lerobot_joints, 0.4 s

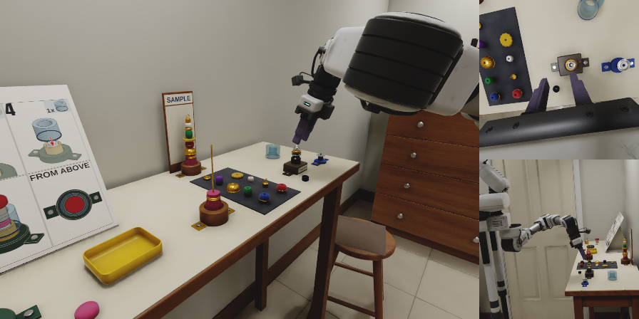R joints -56 101 77 131 91 84 -66, 654 -87 113, 33 -7 -94, -20 -98 0, 37. Torso joints 601. Camera 479 622 291, 44 -84 -32, -89 -46 0
{"j1.pos": -55.6, "j2.pos": 100.9, "j3.pos": 76.8, "j4.pos": 130.9, "j5.pos": 91.1, "j6.pos": 84.3, "j7.pos": -66.0, "grip.pos": 34, "t1.pos": 600.8}

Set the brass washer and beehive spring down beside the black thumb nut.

{"j1.pos": -52.0, "j2.pos": 100.7, "j3.pos": 79.3, "j4.pos": 132.1, "j5.pos": 101.3, "j6.pos": 80.0, "j7.pos": -69.7, "grip.pos": 34, "t1.pos": 600.8}
